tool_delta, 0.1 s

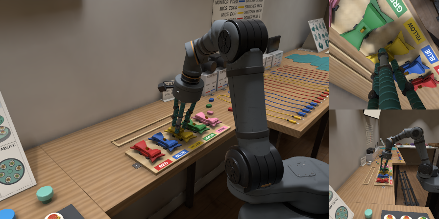R 54 467 848, -16 97 16, 70 23 -68, 31. Base. Camera 1383, 0 43 91, 100 0 0

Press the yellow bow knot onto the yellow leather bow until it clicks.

R500500500499499500497 B500500500
